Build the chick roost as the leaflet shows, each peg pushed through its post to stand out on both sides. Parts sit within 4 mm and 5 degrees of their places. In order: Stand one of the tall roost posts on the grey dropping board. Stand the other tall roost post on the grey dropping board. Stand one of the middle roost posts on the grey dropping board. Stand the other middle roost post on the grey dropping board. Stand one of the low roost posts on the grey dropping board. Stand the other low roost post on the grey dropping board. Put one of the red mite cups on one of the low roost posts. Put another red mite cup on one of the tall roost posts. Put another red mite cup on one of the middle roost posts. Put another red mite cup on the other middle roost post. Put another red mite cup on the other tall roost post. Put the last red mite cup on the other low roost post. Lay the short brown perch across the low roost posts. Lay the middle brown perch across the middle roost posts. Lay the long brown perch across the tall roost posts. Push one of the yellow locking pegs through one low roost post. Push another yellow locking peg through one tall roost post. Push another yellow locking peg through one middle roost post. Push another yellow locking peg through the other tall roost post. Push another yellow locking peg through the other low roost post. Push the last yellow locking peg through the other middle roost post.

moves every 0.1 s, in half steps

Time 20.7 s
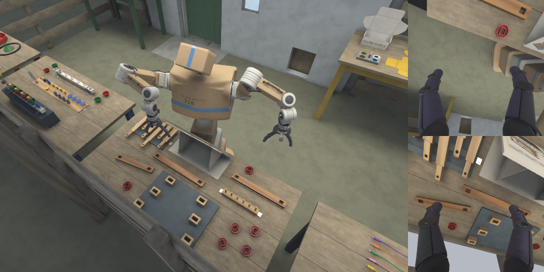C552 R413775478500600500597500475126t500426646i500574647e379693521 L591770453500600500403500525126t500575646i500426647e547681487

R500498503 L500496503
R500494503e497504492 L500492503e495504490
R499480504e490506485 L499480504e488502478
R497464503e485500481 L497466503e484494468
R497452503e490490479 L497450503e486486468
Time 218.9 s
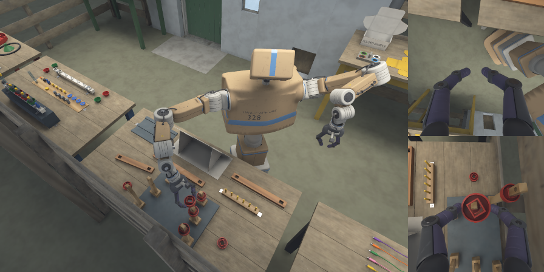C552 R467763365538585464436496423050t500467646i500533646e440704444 L644747430504600498409505541020t500519646i500482647e682666468

B494492479
B489486461
B485481446
B483478438
B482476434
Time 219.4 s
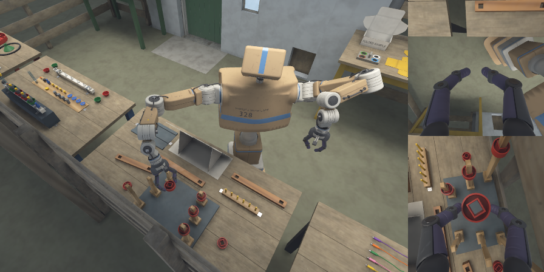C552 R437763390531585458424496435050t500467646i500533646e425704469 L622747425504600497417505556020t500519646i500482647e668665457

B482477438
B486482450
B491488467
B496495484
hold
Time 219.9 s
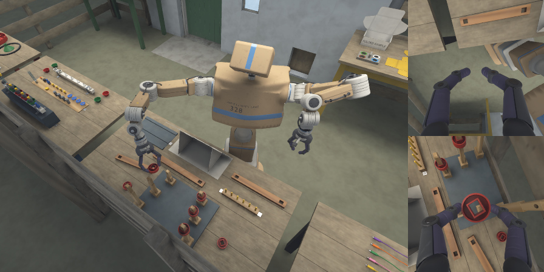C552 R417763412526585454416496445050t500467646i500533646e414704496 L605747423504600497425505566020t500519646i500482647e652666447

hold
hold
R496498507500502500500
hold
hold
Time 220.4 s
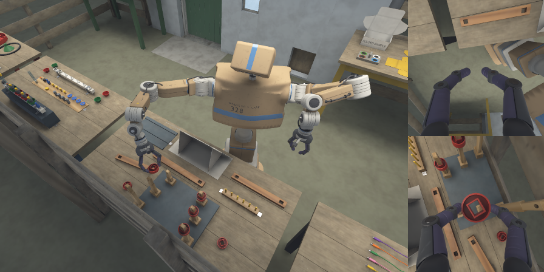C552 R417763412525585455416496446050t500467646i500533646e414704496 L605747423504600497425505566020t500519646i500482647e652665447

hold
R503498500
R491504495504508501500
R478510485510516501500
R465512475514522502500
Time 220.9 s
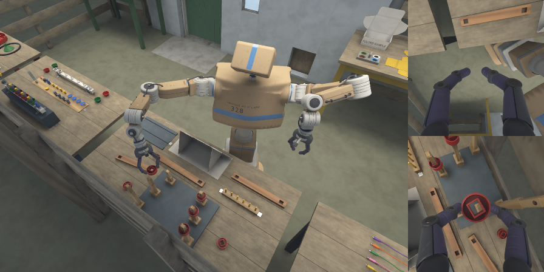C552 R414765409522588457412498452050t500467646i500533646e415704493 L605747423503600497425505566020t500519646i500482647e652666447

R458516471517526502500
R471526481511520503500
R489536495 L503498503
R497528503
R500516506
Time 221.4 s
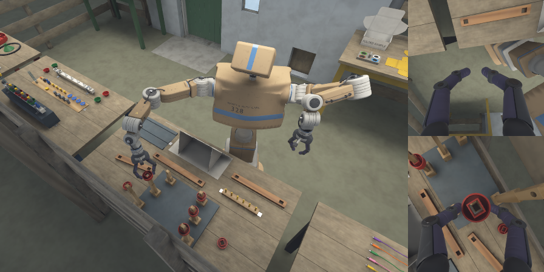C552 R408772406517590461408500462050t500467646i500533646e419705483 L605747423503600497425505566020t500519646i500482647e652665448

R503506503
hold
hold
hold
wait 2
R503496506
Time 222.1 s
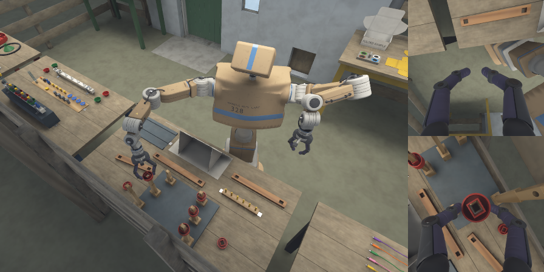C552 R408773406517590461408500462050t500467646i500533646e419705483 L605747423503600497425505566020t500519646i500482647e652666448

hold
hold
R503494503
hold
hold
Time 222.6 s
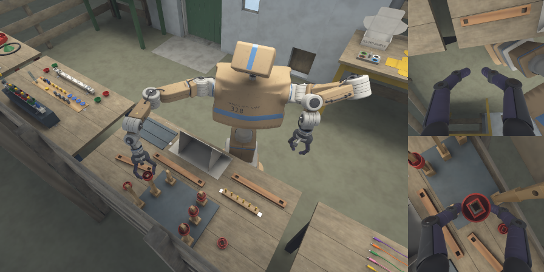C552 R408773406517590461408500462050t500467646i500533646e419705484 L605747423503600497425505566020t500519646i500482647e652666448

R503500503
R503504503
R503508503503500500500
R503508503
R503508503
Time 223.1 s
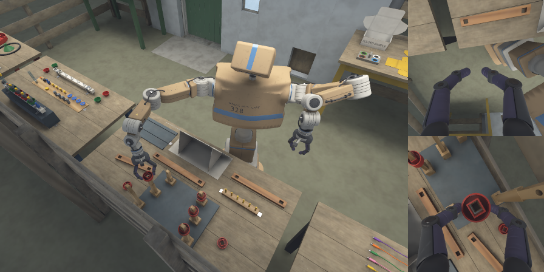C552 R408775406517591462408501462050t500467646i500533646e419706483 L605747423503600497425505566020t500519646i500482647e652666448

R503508503
R503508503
R503508503
R503508503
R503508503
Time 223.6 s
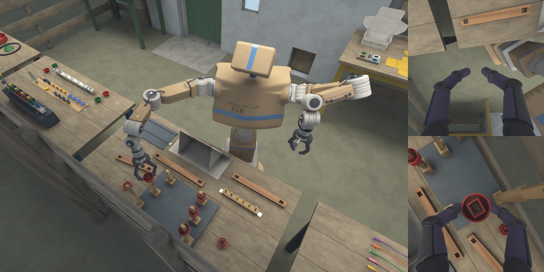C552 R408778406517591462408501462050t500467646i500533646e419707483 L605747423503600497425505566020t500519646i500482647e652665448

R504508504
R504508504
R503508503
R503508503
R504508501
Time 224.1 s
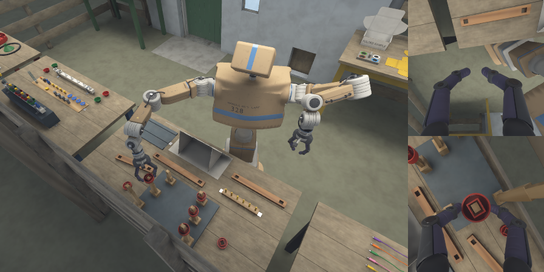C552 R408781406517591462408501462050t500467646i500533646e419709483 L605747423503600497425505566020t500519646i500482647e652666448

R504508501
R503508503
R503508503
R503508503
R503506503
